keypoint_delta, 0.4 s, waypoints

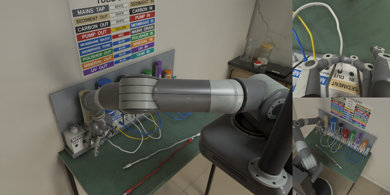R -207 778 800, 7 98 18, -69 18 -71, 0, tips 0 -12 159, 30 95 176, 0 8 159, -30 94 176. Base. Camera 1715, 0 55 84, 100 0 0

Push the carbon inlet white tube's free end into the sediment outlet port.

R500499500501500501501500501t500517488i500501500m500476484r500500500
